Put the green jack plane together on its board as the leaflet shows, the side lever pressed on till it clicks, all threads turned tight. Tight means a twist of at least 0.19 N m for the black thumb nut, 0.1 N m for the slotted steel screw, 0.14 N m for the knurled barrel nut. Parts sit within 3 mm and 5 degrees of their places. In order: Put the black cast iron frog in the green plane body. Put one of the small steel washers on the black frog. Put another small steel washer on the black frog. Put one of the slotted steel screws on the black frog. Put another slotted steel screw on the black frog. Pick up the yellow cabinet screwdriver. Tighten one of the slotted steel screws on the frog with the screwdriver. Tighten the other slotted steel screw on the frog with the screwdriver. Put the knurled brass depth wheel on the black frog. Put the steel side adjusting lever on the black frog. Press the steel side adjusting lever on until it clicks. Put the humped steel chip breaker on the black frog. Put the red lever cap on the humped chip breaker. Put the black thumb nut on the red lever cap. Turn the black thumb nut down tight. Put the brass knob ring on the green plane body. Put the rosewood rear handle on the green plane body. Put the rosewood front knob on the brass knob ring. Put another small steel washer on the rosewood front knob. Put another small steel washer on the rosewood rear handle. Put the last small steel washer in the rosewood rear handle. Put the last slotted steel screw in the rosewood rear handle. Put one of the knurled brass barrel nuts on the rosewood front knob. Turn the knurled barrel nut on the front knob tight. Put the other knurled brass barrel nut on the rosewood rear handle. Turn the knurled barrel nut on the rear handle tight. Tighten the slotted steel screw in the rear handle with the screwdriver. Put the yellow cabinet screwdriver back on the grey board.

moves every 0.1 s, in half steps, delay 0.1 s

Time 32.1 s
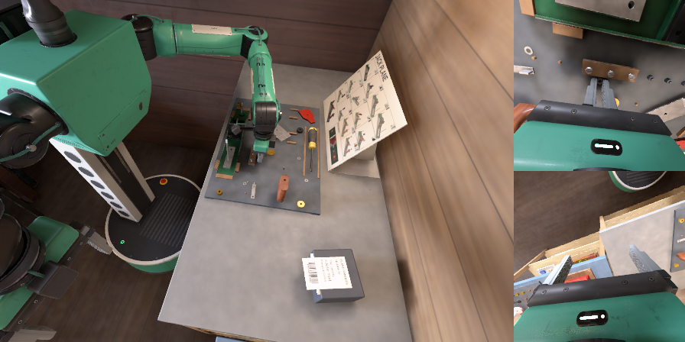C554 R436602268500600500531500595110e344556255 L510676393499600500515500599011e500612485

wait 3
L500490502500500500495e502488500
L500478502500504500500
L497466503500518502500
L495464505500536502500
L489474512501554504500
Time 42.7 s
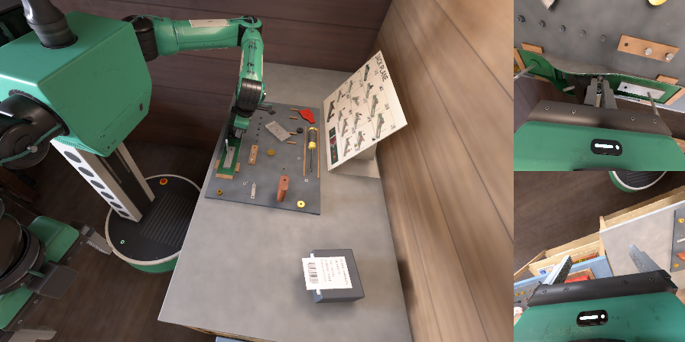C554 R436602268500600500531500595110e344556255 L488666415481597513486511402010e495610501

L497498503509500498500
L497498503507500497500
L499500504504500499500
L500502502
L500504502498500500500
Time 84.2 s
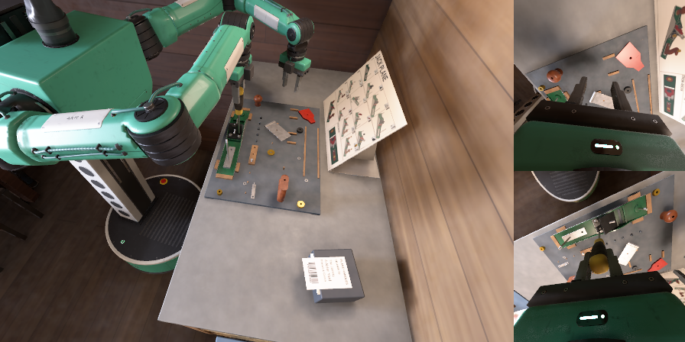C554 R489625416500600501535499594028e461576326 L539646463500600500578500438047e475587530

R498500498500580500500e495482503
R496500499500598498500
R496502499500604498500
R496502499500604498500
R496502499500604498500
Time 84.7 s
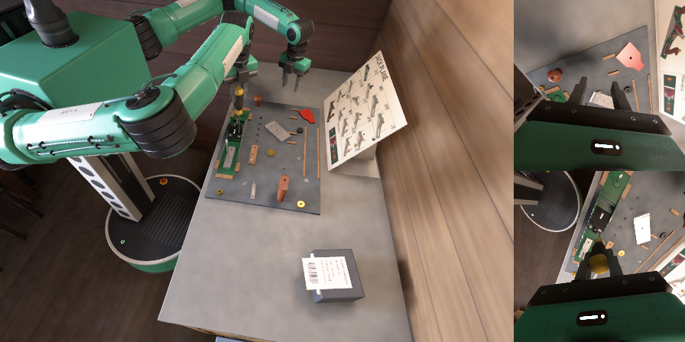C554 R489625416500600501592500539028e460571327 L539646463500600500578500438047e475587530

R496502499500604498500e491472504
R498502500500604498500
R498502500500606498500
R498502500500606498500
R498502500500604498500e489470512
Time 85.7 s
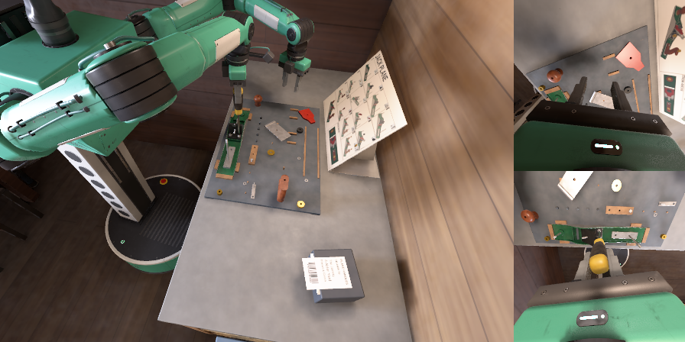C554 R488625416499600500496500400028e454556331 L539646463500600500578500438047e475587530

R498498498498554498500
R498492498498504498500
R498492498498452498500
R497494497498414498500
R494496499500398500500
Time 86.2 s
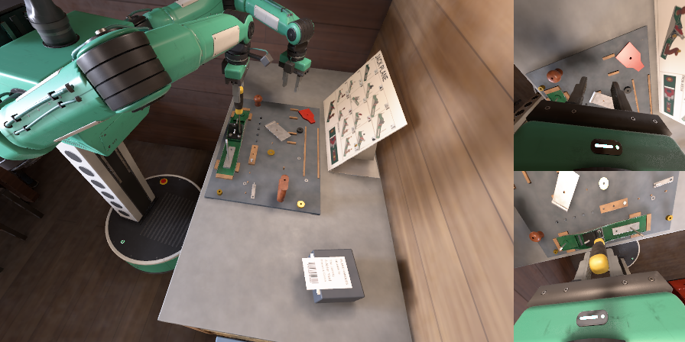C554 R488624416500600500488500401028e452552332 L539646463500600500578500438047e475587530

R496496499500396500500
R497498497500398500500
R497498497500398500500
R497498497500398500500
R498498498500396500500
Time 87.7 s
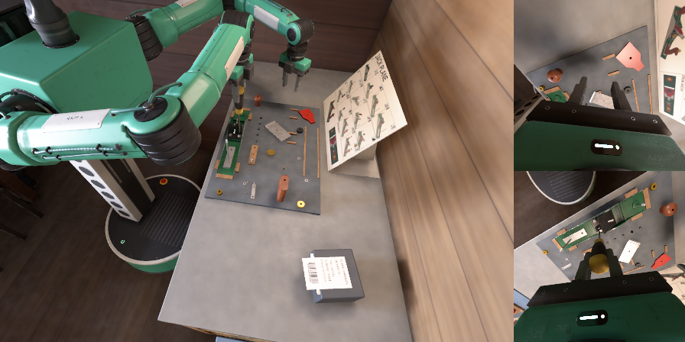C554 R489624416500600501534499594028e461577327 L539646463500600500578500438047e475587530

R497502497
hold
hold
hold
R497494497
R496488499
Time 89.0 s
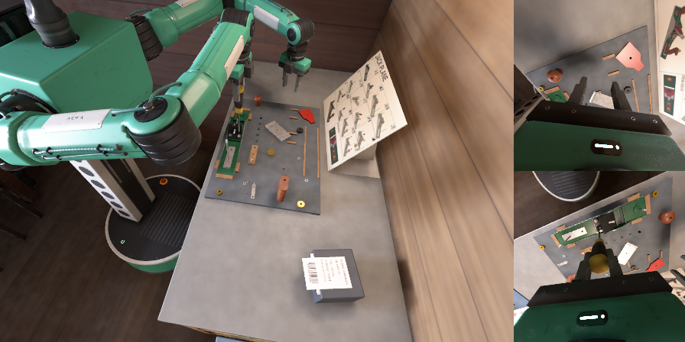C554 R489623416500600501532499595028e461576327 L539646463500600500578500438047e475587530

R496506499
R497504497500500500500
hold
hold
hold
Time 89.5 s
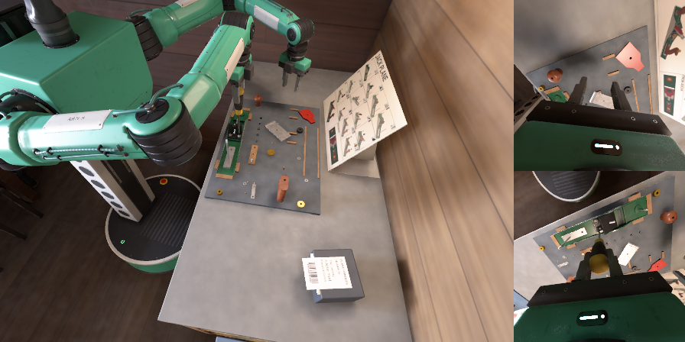C554 R489625416500600501533499594028e461577327 L539646463500600500578500438047e475587530

R498498500
hold
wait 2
R497500497
hold
hold
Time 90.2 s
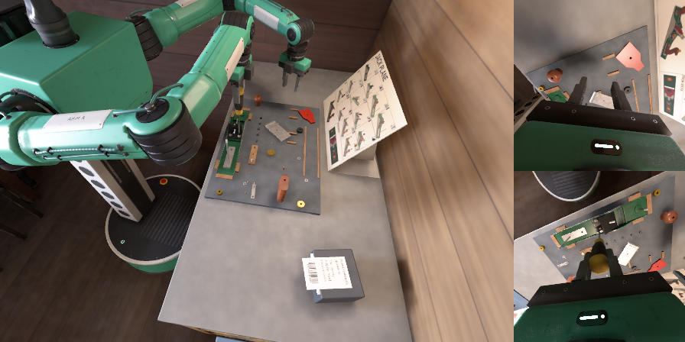C554 R489625416500600501533499594028e461577327 L539646463500600500578500438047e475587530

hold
R498500500500504500500
R498500500500514500500
R498500500500546500500e497488503
R498500500500580500500
R496500499500598498500
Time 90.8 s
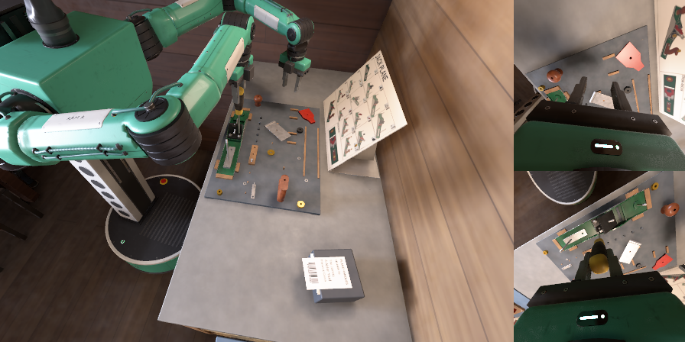C554 R489625416499600501555500584028e461574327 L539646463500600500578500438047e475587530

R496500499500604498500
R496500499500606498500
R498500500500606498500
R498500500500606498500e492472507
R498500500500604498500
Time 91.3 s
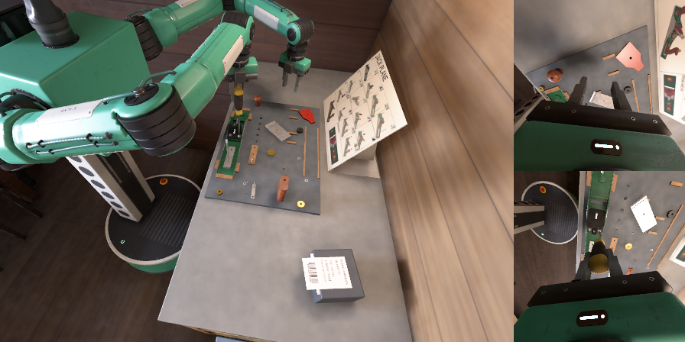C554 R489625416499600500599501510028e459570327 L539646463500600500578500438047e475587530

R498500500500606498500
R498502500501606496500
R498502500499604496500
R498502500498606498500e487468512
R500502498500606498500
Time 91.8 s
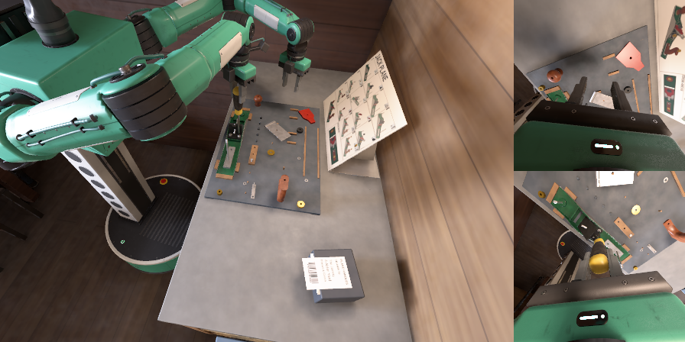C554 R488625416499600500562501422028e457562329 L539646463500600500578500438047e475587530

R500502498498606498500
R500502498498606498500
R498500498499598496500
R498496500499554496500
R500490498498502498500
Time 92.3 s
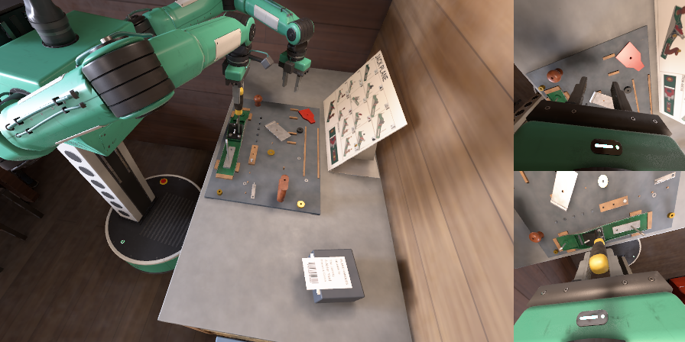C554 R488625416499600501465501406028e452553332 L539646463500600500578500438047e475587530

R500490498498452498500
R497494497498414498500
R494498499500398500500e514530491
R496498499500398500500
R497496497500396500500
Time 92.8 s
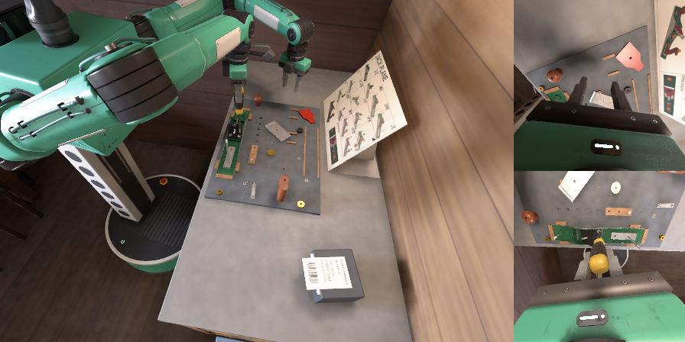C554 R489624416500600500527500404028e455558330 L539646463500600500578500438047e475587530

R497498497500396500500
R497498497500398500500
R498498500500398500500
R498498500500398500500
R496498499500396500500
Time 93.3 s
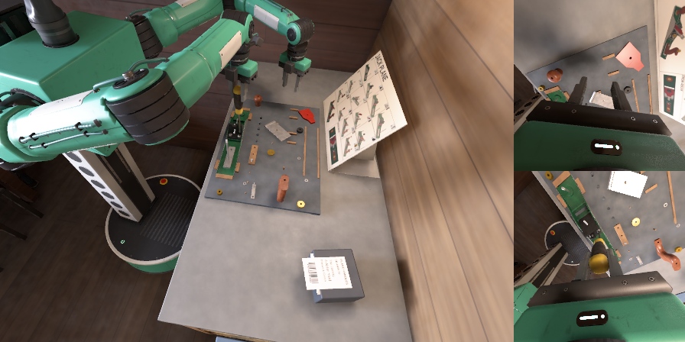C554 R489624416500600500595500469028e458567328 L539646463500600500578500438047e475587530

R498496498500396500500
R498498498500396502500
R498498500500398502500
R498498500500396500500
R498498500500396500500e506520501
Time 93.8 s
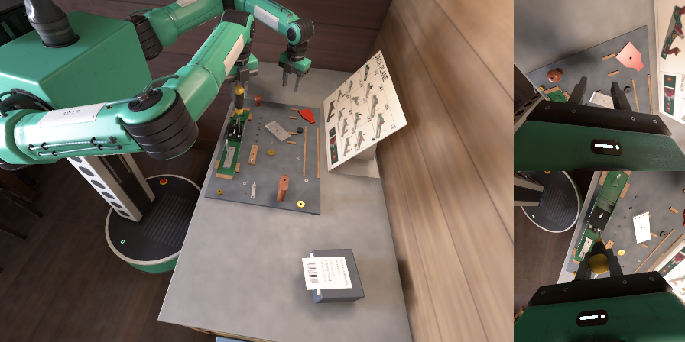C554 R489624416500600500584500555028e460573327 L539646463500600500578500438047e475587530

R497502497500402500500
R497504497500440500500
R496504499
hold
hold
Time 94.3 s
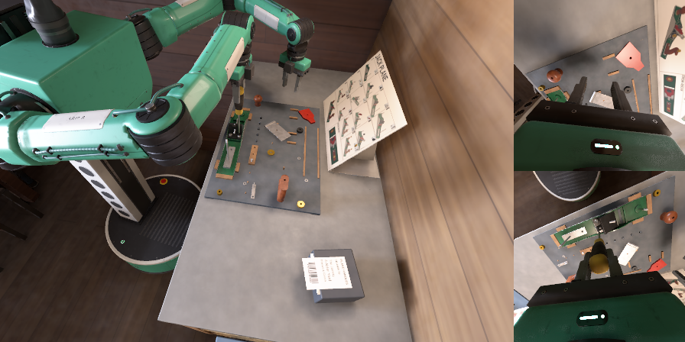C554 R489624416500600500532500595028e462577327 L539646463500600500578500438047e475587530

hold
R498494498
R498488498
R498488500
R496494499
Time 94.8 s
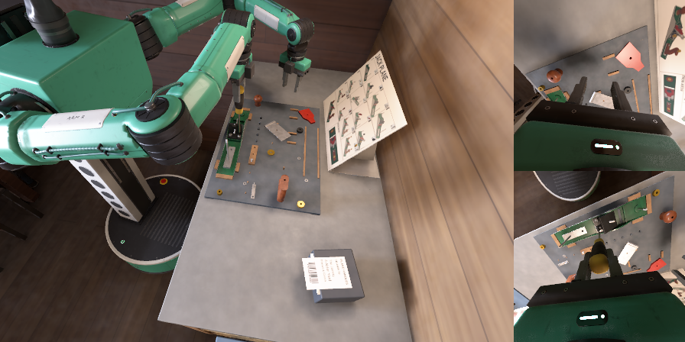C554 R489623416500600500532500595028e461576327 L539646463500600500578500438047e475587530

hold
hold
hold
R496502499502496500500
R496506499502494500500
R497506497
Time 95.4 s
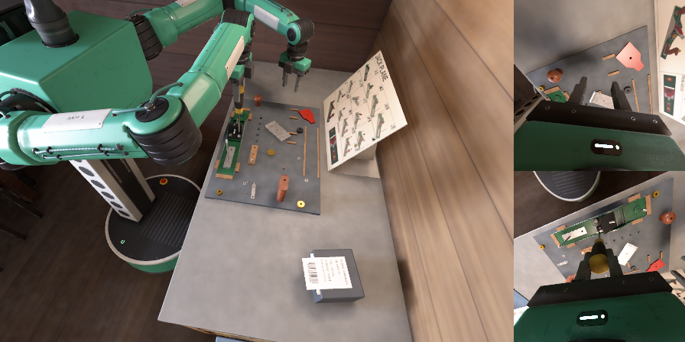C554 R489624416499600501530499595028e462577327 L539646463500600500578500438047e475587530

R497502497500498498500
R496500499
hold
R498498500500500500500
hold
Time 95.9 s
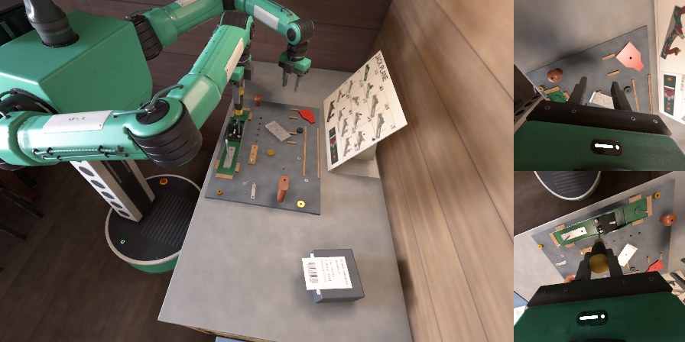C554 R489625416500600501529499596028e462577326 L539646463500600500578500438047e475587530

hold
hold
R496500499
hold
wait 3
R498500500500504500500
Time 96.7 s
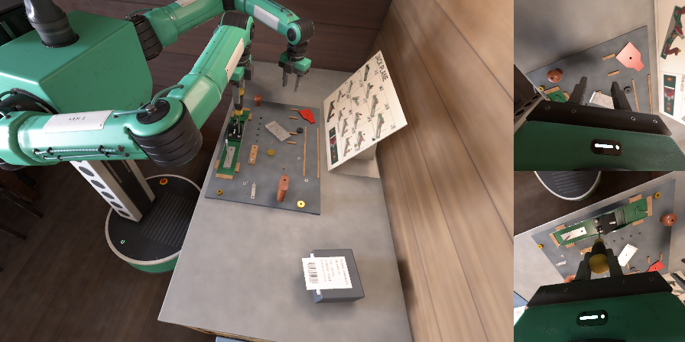C554 R489625416500600501529499596028e462577327 L539646463500600500578500438047e475587530

R498500500500514500500
R498500498502546500500
R498500498502580500500
R496500499500598498500
R496500499500604498500e493474505
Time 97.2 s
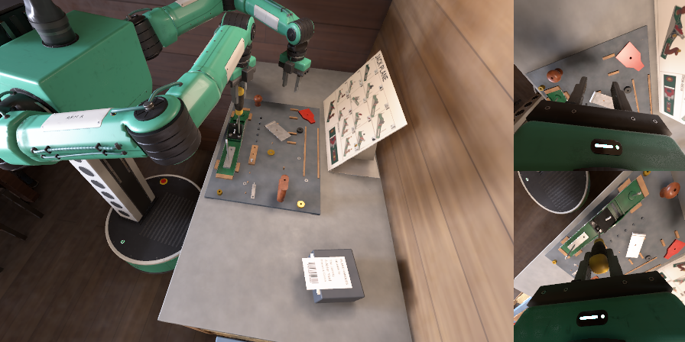C554 R489625416499600501575500567028e461575327 L539646463500600500578500438047e475587530

R496500499500604498500
R496500499500606498500
R496500499500606498500
R498500500500606498500
R498500500500606498500
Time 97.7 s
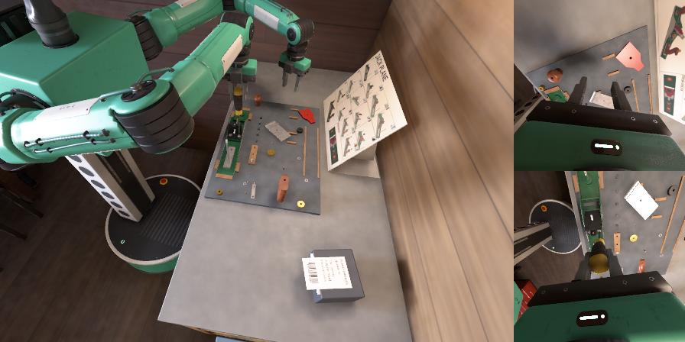C554 R488625416500600500598501482028e459569327 L539646463500600500578500438047e475587530

R498502500500606498500
R498502500500608498500e490468510
R498502500500606498500
R498502500500608498500
R500502500498606498500
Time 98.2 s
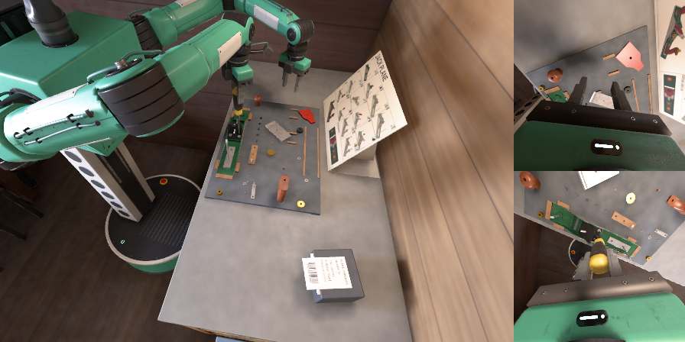C554 R488625416499600501528501404028e456559329 L539646463500600500578500438047e475587530

R500502500498606498500
R498500498498598498500
R498496498500556498500
R498490498498504498500
R498490498498452498500
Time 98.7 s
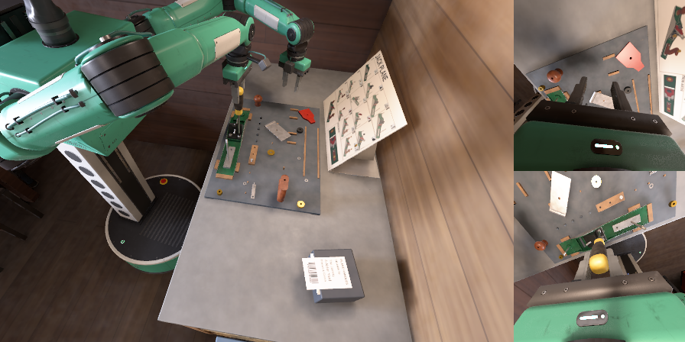C554 R489625416499600501467500406028e453554331 L539646463500600500578500438047e475587530

R497494497500414498500
R497498497500398500500
R497498497500398500500e513528497
R496498499500398500500
R496496499500396500500
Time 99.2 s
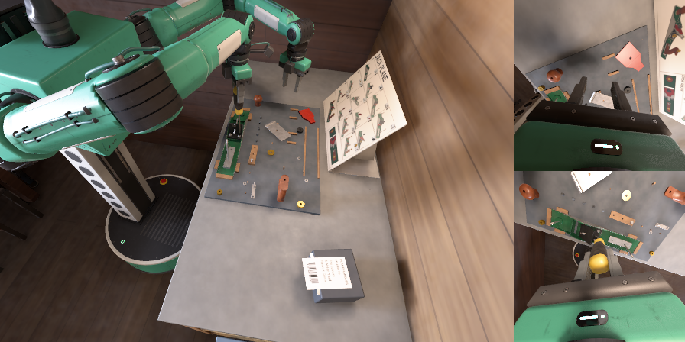C554 R489624416500600500545500411028e456559329 L540646463500600500578500438047e475587530

R498496500500398500500
R498498498500396500500
R498498498500396500500
R496498499500396500500
R496498499500398500500
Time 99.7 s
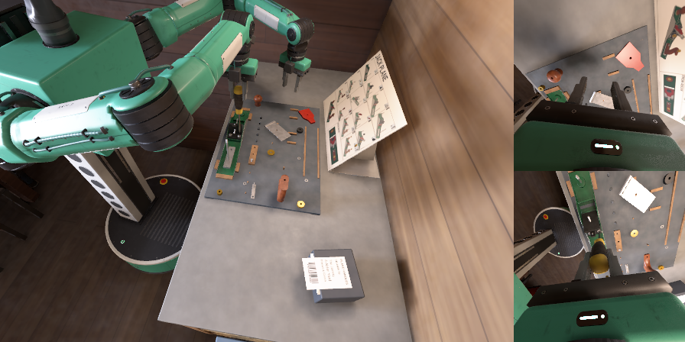C554 R489624416500600500599500489028e459568327 L539646463500600500578500438047e475587530

R498498498500398500500
R498498498500396500500
R498498500500398500500
R498498500500396500500
R498500500500404500500
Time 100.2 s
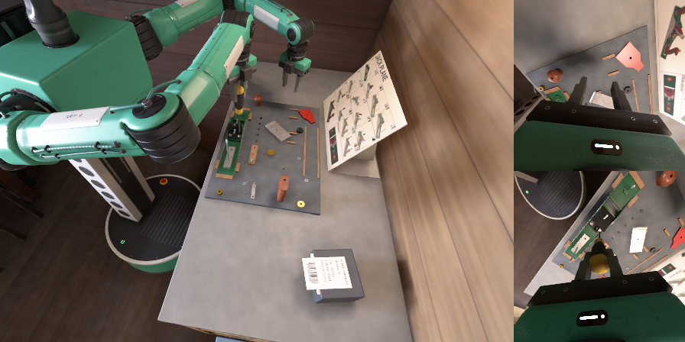C554 R489624416500600501556499583028e461576327 L539646463500600500578500438047e475587530

R496504499500440500500
R498504500500478500500
hold
hold
hold
R497500497502504500500
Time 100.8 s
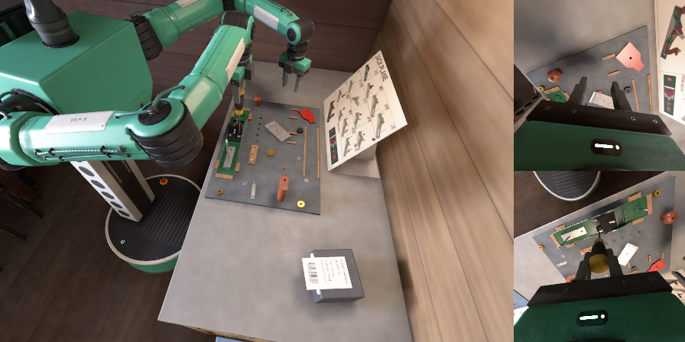C554 R489625416500600500532500595028e462578327 L539646463500600500578500438047e475587530

R497502497502514500500
R496500499500546500500e498488502
R496500499500580500500
R496500499500598498500
R496500499500602498500
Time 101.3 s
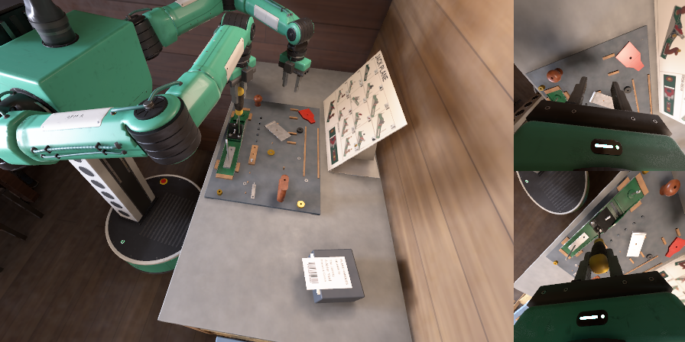C554 R489625416500600501569500572028e461576327 L539646463500600500578500438047e475587530

R496500499500604498500
R498500500502606498500
R498500500502608498500e491474502
R498500500500606498500
R498502502500604498500
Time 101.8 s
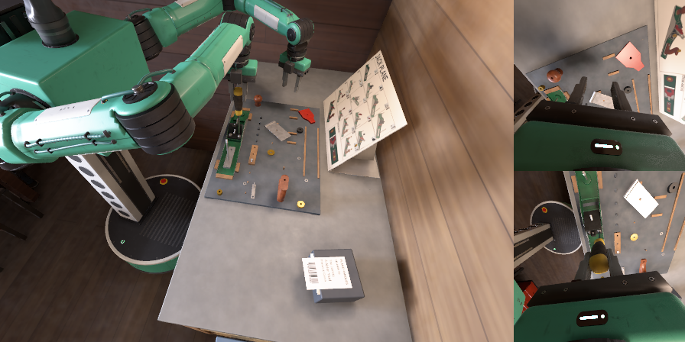C554 R489625416499600500598501481028e459569327 L539646463500600500578500438047e475587530

R498502500500606498500
R498502500500606498500
R498502500501606496500
R498502500500604498500
R500502500500604498500e487466513
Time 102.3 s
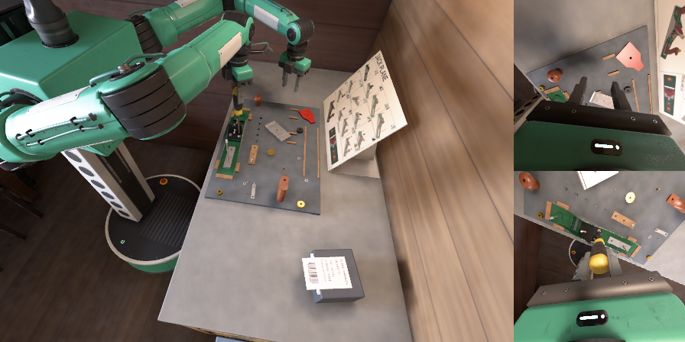C554 R488625416499600500536501407028e457562329 L539646463500600500578500438047e475587530

R500502500498604498500
R500500500498598498500
R498496498498556498500
R498492498499504496500
R497490497498452498500
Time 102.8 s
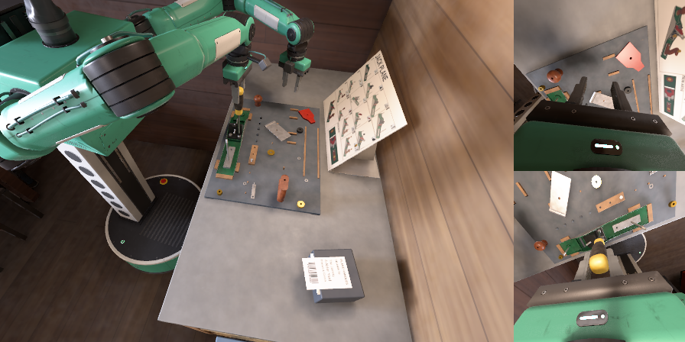C554 R489625416500600500467500406028e453554331 L540646463500600500578500438047e475587530

R497492497500414500500
R497496497500398500500
R497498497500396500500
R496498499500396500500
R498498500500398500500
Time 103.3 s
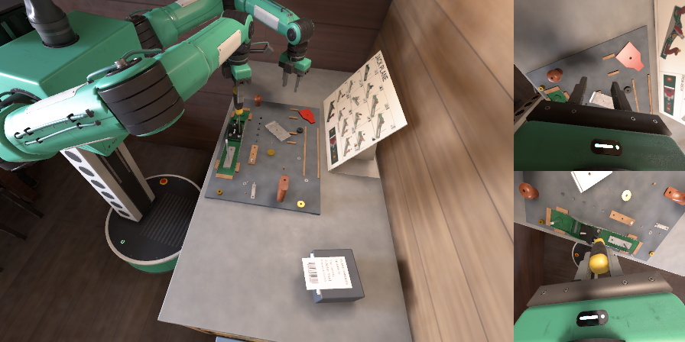C554 R488624416500600500546500411028e456560329 L539646463500600500578500438047e475587530

R497498497500398500500
R498498498500396500500
R498498498500396500500
R498498500500396500500
R498498500500396500500
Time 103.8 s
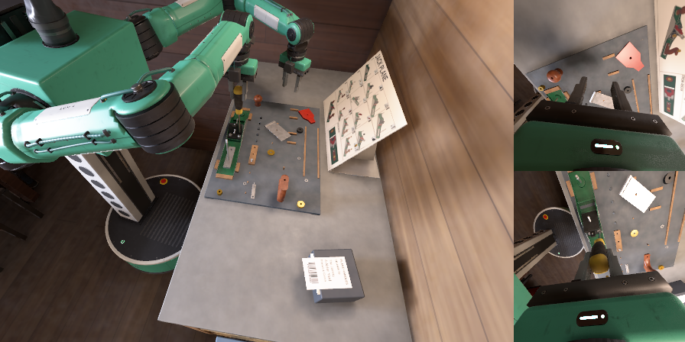C554 R489624416500600500600500499028e460570327 L539646463500600500578500438047e475587530

R496496499500396500500
R498496498500396500500e506520501
R498498498500396500500
R498500500500396500500
R498502500500404500500
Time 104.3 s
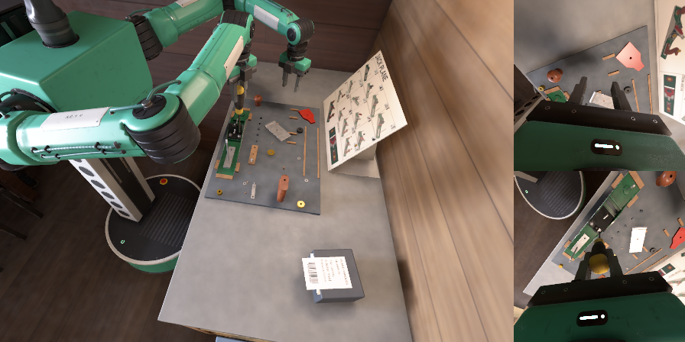C554 R489624416500600501556499583028e461576327 L539646463500600500578500438047e475587530

R498502500500440500500
R496502499
R496502499500498500500
hold
hold
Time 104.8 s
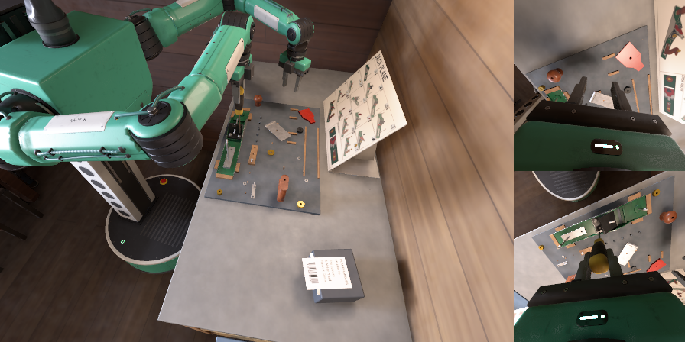C554 R489625416500600501532499595028e462578327 L539646463500600500578500438047e475587530

hold
R497492497
R497486497
R496488499
hold
hold
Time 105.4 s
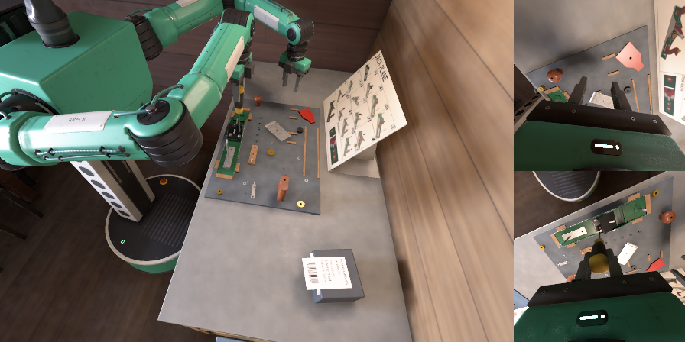C554 R489623416500600501532499595028e462578327 L539646463500600500578500438047e475587530

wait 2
R497502497500496500500
R494506499500494500500
R496506499500496500500
R496504499
hold
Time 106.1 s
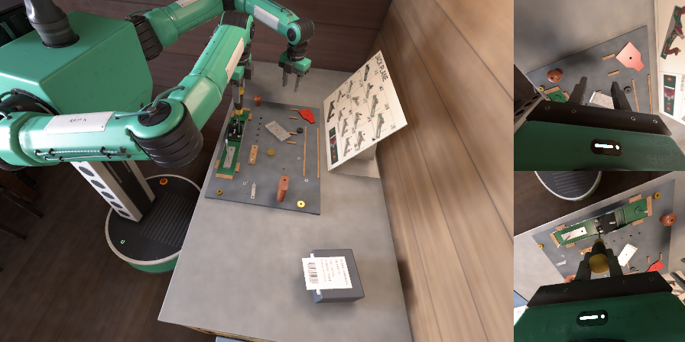C554 R489625416500600501529499596028e462578327 L539646463500600500578500438047e475587530

hold
hold
R498500498
R498502498
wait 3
R497500497500504500500
R498500498500514500500
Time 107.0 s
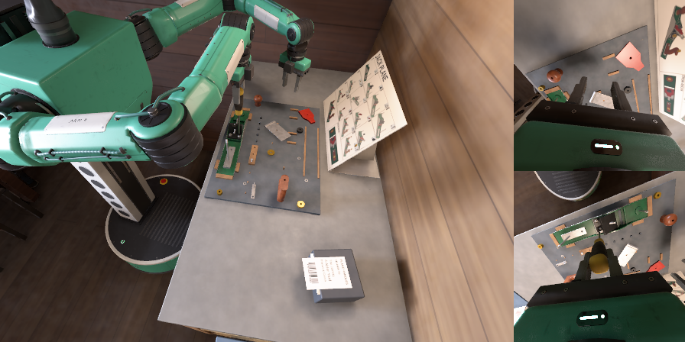C554 R489625416500600501529499596028e462579327 L539646463500600500578500438047e475587530

R498500498500546500500
R497500497500580500500
R496500499500598498500
R496500499500604498500e495476505
R498500500500608500500
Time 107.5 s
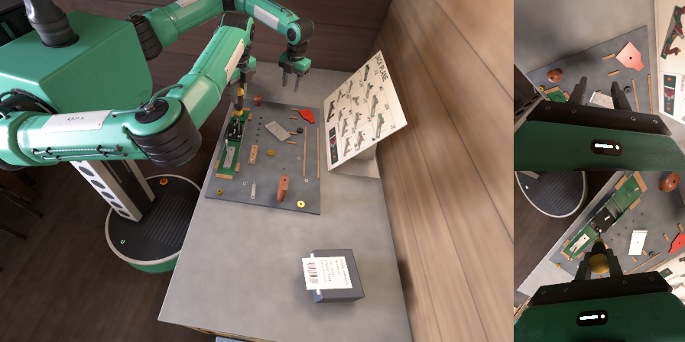C554 R489625416500600501574500568028e461576326 L539646463500600500578500438047e475587530

R498500500500606500500
R498500500500606498500
R496500499500608498500
R496500499500606498500
R498502500498606498500e490470508
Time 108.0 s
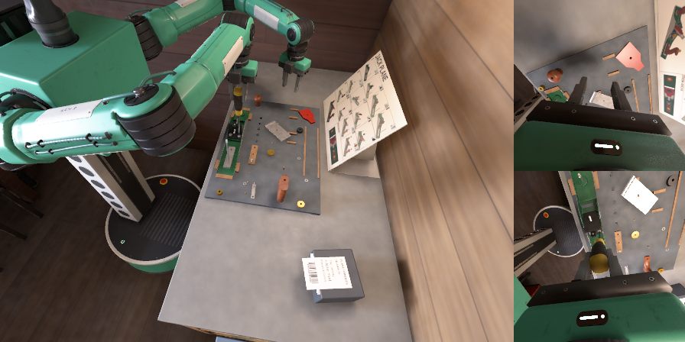C554 R488625416499600501596501472028e459570327 L539646463500600500578500438047e475587530

R498502500498606498500
R498502498498606498500
R498502498498606498500
R501502496498608498500
R501502496498608498500
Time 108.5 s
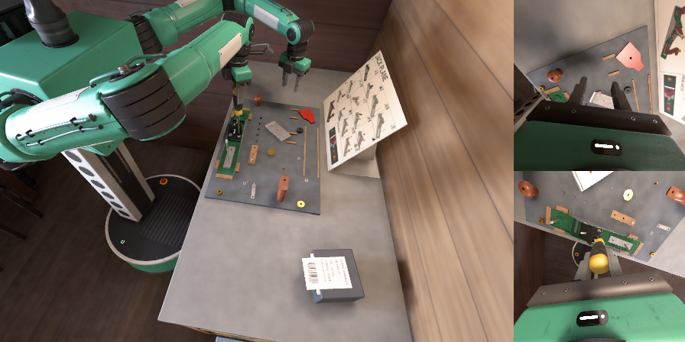C554 R488625416499600501528501404028e456562328 L539646463500600500578500438047e475587530

R500500498498598498500e484464515
R498496498498556498500
R498492498497504497500
R498490498498452498500
R497492495498414498500
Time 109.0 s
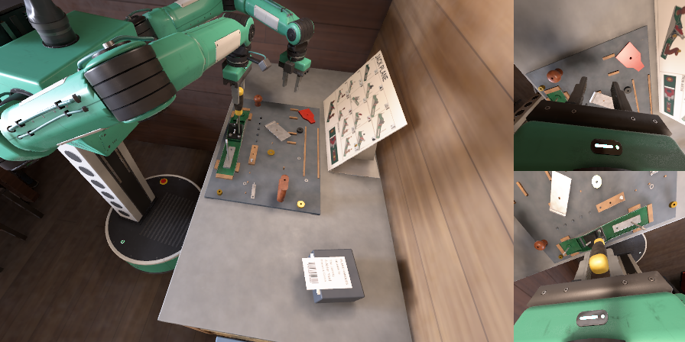C554 R489625416499600501466501406028e454555330 L539646463500600500578500438047e475587530

R497496497500400498500
R496498499500396500500
R496498499500396500500
R498498500500396500500
R496498499500398500500
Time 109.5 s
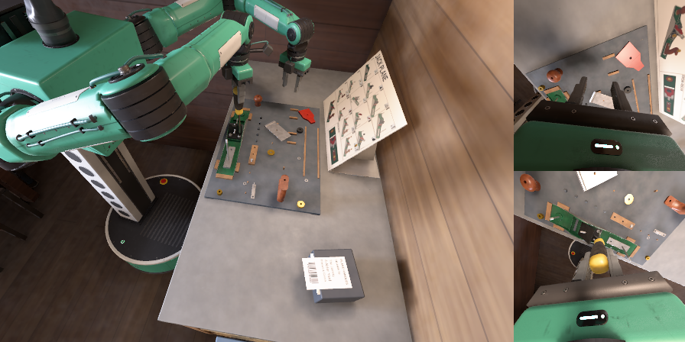C554 R489624416500600501554500416028e457563328 L539646463500600500578500438047e475587530

R496498499500398500500
R498498500500396500500
R498498500500396500500
R496498499500396500500
R497496497500396500500
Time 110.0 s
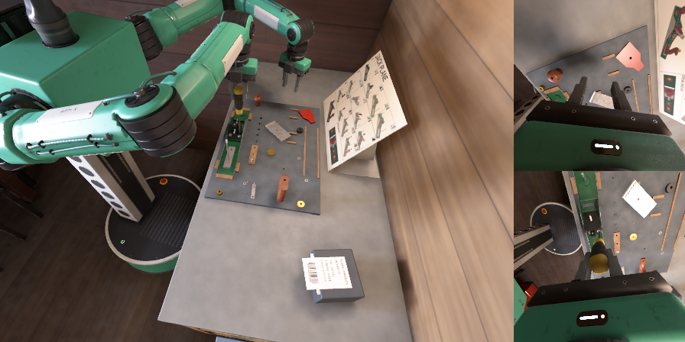C554 R489624416500600501600500509028e460573327 L539646463500600500578500438047e475587530

R498496498500396500500
R498498498500398500500e505518503
R498500500500398500500
R496502499500402500500
R496504499500440500500
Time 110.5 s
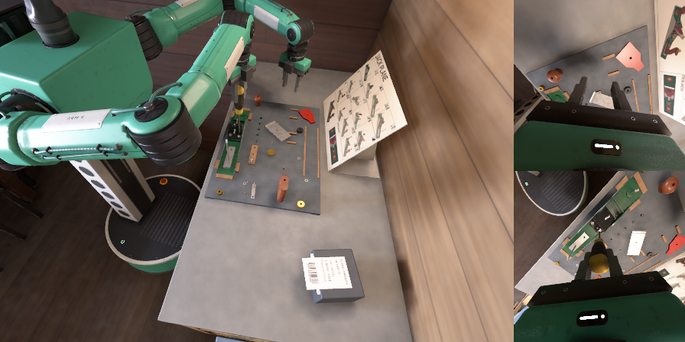C554 R489624416500600501548499588028e462578327 L539646463500600500578500438047e475587530

R496502499500480500500
R496500499500496500500
hold
hold
R498492498
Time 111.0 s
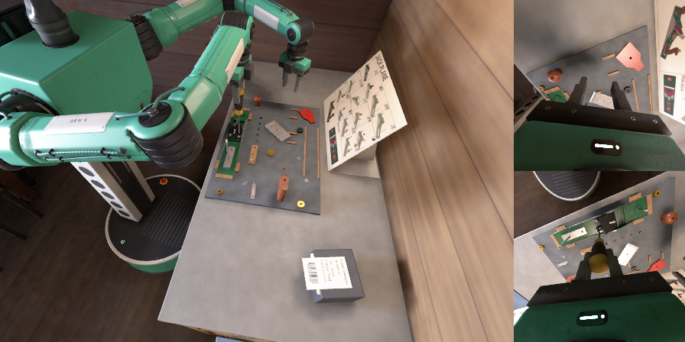C554 R489625416500600501532499595028e462579327 L539646463500600500578500438047e475587530

R498486498
hold
R496494499
hold
hold
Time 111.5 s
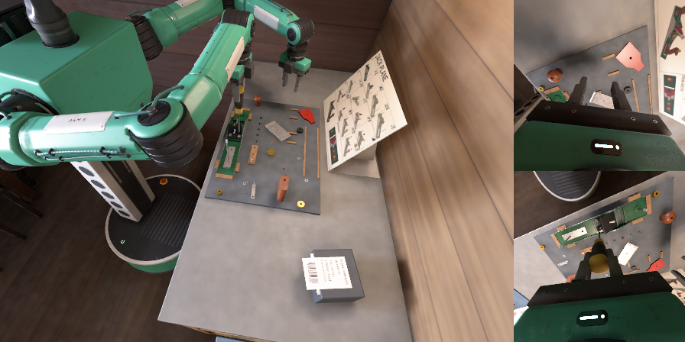C554 R489623416500600501532500595028e462578327 L539646463500600500578500438047e475587530

hold
R496502499
R496506499500502498500
R496508499
R496504499
R496502499
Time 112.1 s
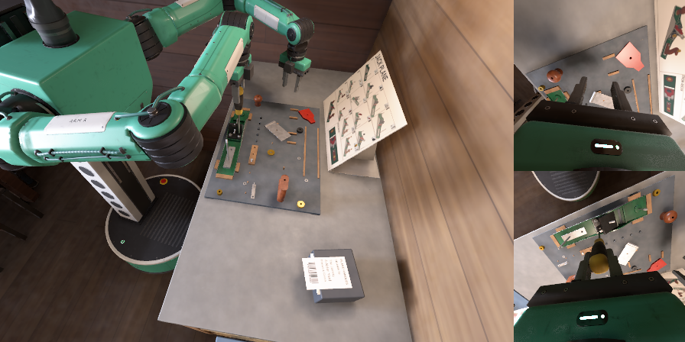C554 R489625416500600501533499594028e462579327 L539646463500600500578500438047e475587530

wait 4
R498500500
hold
hold
hold
R498500498502504500500
